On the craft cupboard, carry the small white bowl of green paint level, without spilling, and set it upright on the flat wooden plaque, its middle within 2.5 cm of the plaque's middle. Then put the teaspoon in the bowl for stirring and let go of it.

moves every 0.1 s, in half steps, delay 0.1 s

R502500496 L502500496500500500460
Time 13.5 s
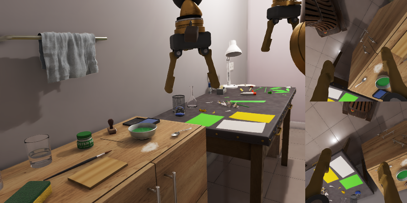C512 R605506436500600500401500486100e677458413 L523524386501600499401501486100e582427359

L498502504501502502460
L494508515501504504460
L489520541503510510460
L483534569504518518471
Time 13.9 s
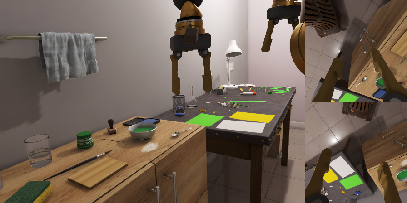C512 R605506436500600500401500486100e677458413 L522525387499600499401499487060e582427359

L477548594506524524500
L473558612507530528500
L472562623508532529500e471554593
L470564627509534531500
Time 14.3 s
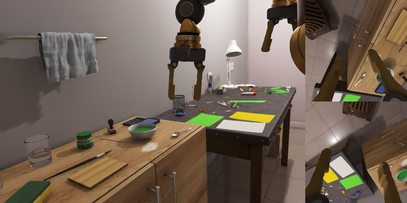C512 R605506436500600500401500486100e677458413 L519533402487599502401487500043e580431367

L471564629509534531500
L472566631509534531500
L472566631509534531500
L471566632510534533500
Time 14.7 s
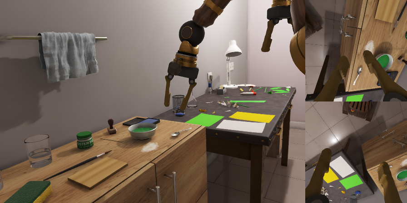C512 R605506436500600500401500486100e677458413 L514543424472595509406471518032e576438379

L470566630510534533500
L470566630510534533500
L468566621509534531500
L466570610509532528500
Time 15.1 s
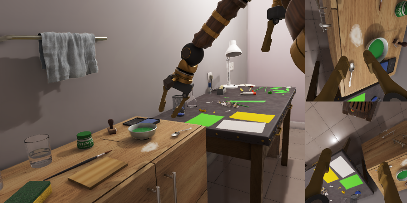C512 R605506436500600500401500486100e677458413 L509554445458589520417454532032e575451391

L466564583508528524500
L469552555508520519500
L475532527505514514500
L486516511
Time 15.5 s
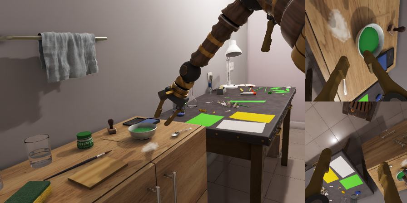C512 R604506436500600500401500486100e677458413 L504564458451582529429443542032e572465400

hold
L498500497
hold
hold
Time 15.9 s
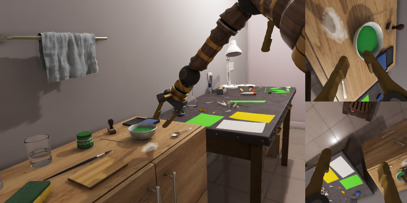C512 R605506436500600500401500486100e677458413 L503566460450581531431441543032e571468401

hold
hold
hold
L498496491
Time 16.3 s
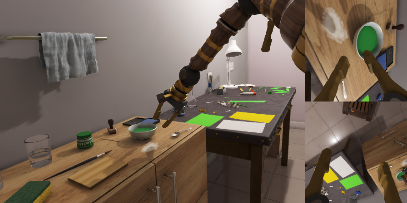C512 R605506436500600500401500486100e677458413 L503566460450581531431441543032e571467401

hold
hold
hold
hold
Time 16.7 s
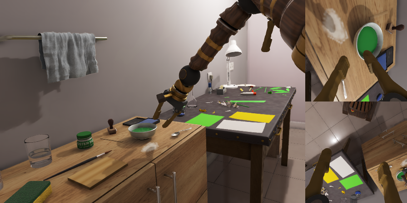C512 R605506436500600500401500486100e677458413 L503566459450581531431441543032e571467401

L494504499
L488514504
L477532510
L468546515
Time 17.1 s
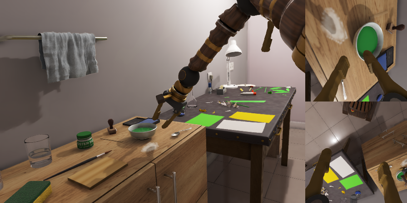C512 R605506436500600500401500486100e677458413 L502567460450581531431441543032e570468402

L465550517
L468548517
L474538512
L481528508
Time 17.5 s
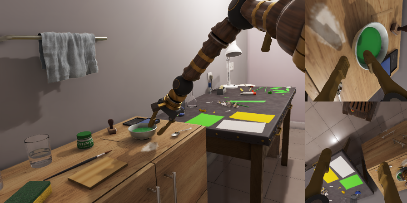C512 R605506436500600500401500486100e677458413 L497575463450581531431442543032e566476405

L487514503
hold
hold
L499498496500498500468
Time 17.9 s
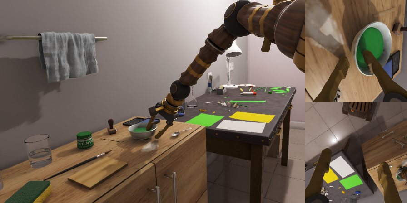C512 R605506436500600500401500486100e677458413 L495578465450581531431441543032e563480406

hold
hold
hold
hold
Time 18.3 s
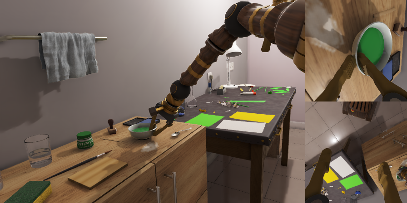C512 R605506436500600500401500486100e677458413 L495578465450581530431442543004e564481406

hold
hold
hold
L498488494
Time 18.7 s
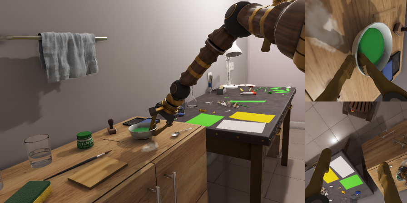C512 R605506436500600500401500486100e677458413 L495578465450581530431442543004e564481406

L498480494
L498466494
L499456496
L499454496
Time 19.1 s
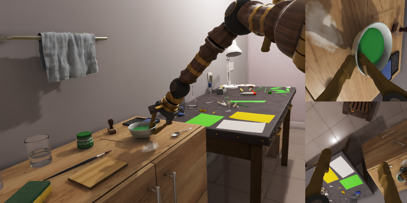C512 R604506436500600500401500486100e677458413 L495576465450582530431442543003e564479405

L499464496
L498476494
L499486493501500502500e505530509
Le506536511
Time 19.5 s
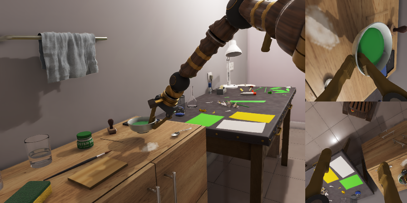C512 R604506436500600500401500486100e677458413 L495571465450581530431442543003e564476404

hold
L499494496
hold
hold
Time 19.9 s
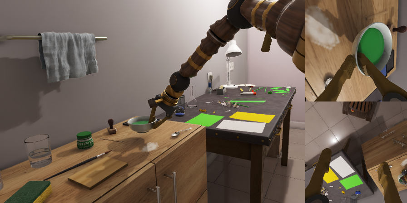C512 R605506436500600500401500486100e677458413 L495571465450581530431442543003e565476404

L496494488
L492494481
L485494464
L477494447
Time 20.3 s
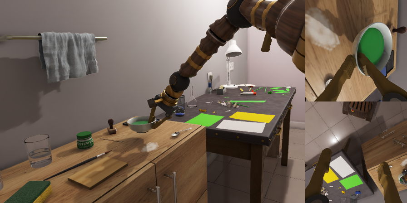C512 R605506436500600500401500486100e677458413 L495571464450581530431442543003e565475404

L466494427
L460494412501500502500
L455494403
L453494397
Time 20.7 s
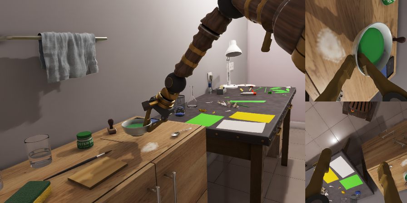C512 R605506436500600500401500486100e677458413 L489570453450581531431441543003e558469401

L453494394
L453494394
L453492394
L452492393
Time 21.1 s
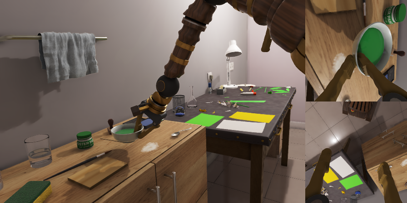C512 R604506436500600500401500486100e677458413 L482570437450581531431441543003e544461394

L452492393e420490453
L452494393501500502500e422494449
L453494394
L454494396
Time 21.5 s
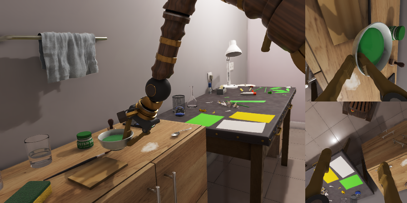C512 R604506436500600500401500486100e677458413 L474569421450581531431441543003e530456383

L454496399
L459500405
L465510419
L474518437
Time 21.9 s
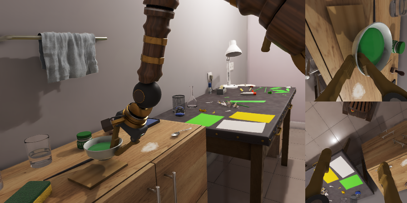C512 R604506436500600500401500486100e677458413 L467570406450581531431441543003e518454371

L481526456
L489528473
L493526485
L498520491
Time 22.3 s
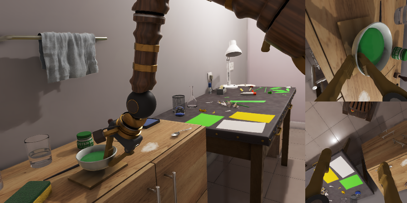C512 R604506436500600500401500486100e677458413 L464574399450581531431441543003e512457365

L499510496
hold
hold
hold
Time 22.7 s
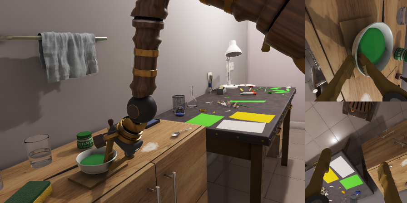C512 R605506436500600500401500486100e677458413 L464576399450580531432441542003e510459366

L499500496500500500520
hold
hold
hold
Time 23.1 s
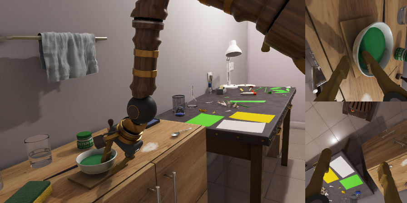C512 R605506436500600500401500486100e677458413 L464577399450581531431441542026e510459366

hold
hold
hold
hold
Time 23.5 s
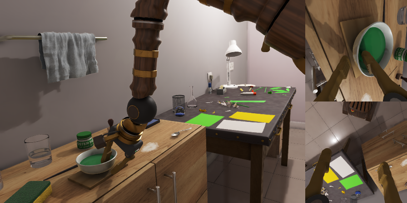C512 R605506436500600500401500486100e677458413 L464577399450581531431441542026e510459366

hold
hold
L504488492
L512476486499500498500
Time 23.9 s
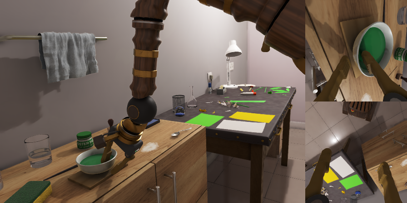C512 R605506436500600500401500486100e677458413 L464577399450581531431441542026e510459366

L526454482499502496500
L541438481498504491500
L552438495497506490500
L558448513496506488500
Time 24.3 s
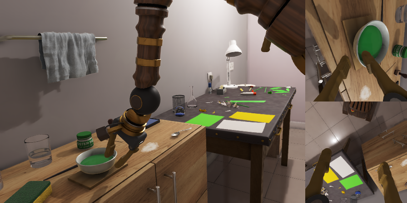C512 R605506436500600500401500486100e677458413 L469570397453582532430443544026e513454363

L563466545496506485500
L568484574494506482500
L571496594494508479500
L575504606494510479500
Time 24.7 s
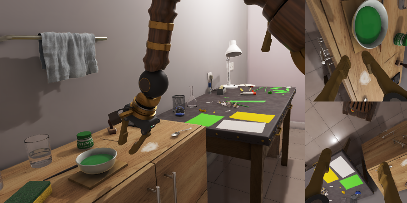C512 R605506436500600500401500486100e677458413 L479565405461587531427450547026e521447365

L577506612494510479500
L579508614494510479495
L580508615493510478500
L580508615494510476500
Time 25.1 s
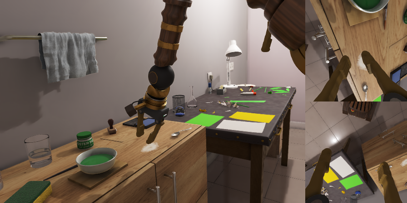C512 R605506436500600500401500486100e677458413 L491566423472592529425461553021e529448375

L579508614496510478500e542556576
L579508614496510478500
L579508614496512478500
L580506615496512478500
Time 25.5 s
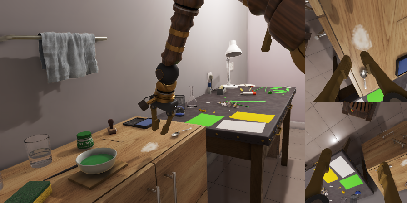C512 R605506436500600500401500486100e677458413 L503568443485595527424472558021e536453384

L579506614496510478500
L577506612494510479500
L574506605494510479500
L567504595495508481500
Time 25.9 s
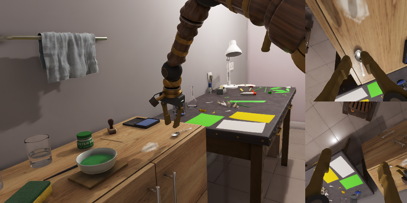C512 R605506436500600500401500486100e677458413 L516570462498597523425483564021e540462393

L551504572498506484500
L538502549499504488500
L521500524
hold
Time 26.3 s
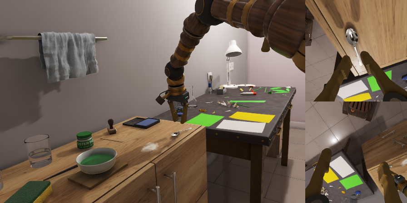C512 R605506436500600500401500486100e677458413 L524571474507598521426491567021e542472399

hold
L502496496
hold
hold
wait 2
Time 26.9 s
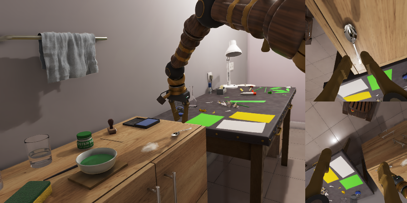C512 R605506436500600500401500486100e677458413 L525571475508597521426492567021e543474400

L500498497
hold
hold
hold
hold
